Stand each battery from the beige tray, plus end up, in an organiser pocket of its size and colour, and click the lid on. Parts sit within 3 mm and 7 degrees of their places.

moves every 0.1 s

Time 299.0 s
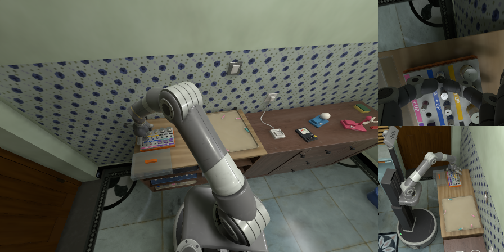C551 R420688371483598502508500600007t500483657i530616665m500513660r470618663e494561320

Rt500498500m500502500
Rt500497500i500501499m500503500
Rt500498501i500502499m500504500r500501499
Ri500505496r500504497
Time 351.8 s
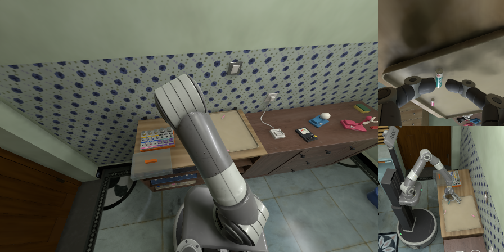C551 R530695366544590503518488598015t500479658i530625656m500518660r470624658e495551309

R500508501
R500507501
hold
hold
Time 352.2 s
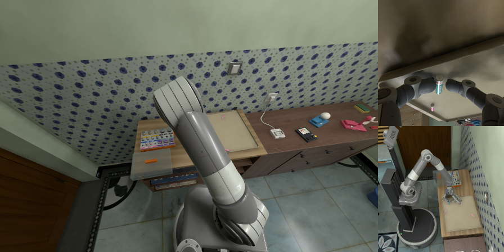C551 R530698367544590503518488598015t500479658i530625656m500518660r470624658e494553310

Rt500504500m500496500
Rt500505500m500495500
Rt500505500m500495500
Rt500504500m500495500
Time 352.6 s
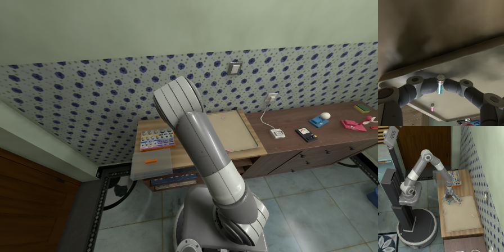C551 R530698367544590503518488598007t500483658i530625656m500514660r470624658e494553310

Rt500499500m500499500
Rt500500499i500497503m500498498r500499500
Ri500495504r500498502
Rt500502499i500494505m500497499r500498502
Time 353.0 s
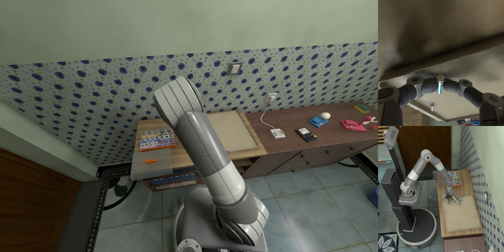C551 R529698367544590503518488598007t500483658i530623659m500513660r470621661e494553310

Ri500494505
Rr500499500
Ri500497502
Ri500498502m500496498r500499501
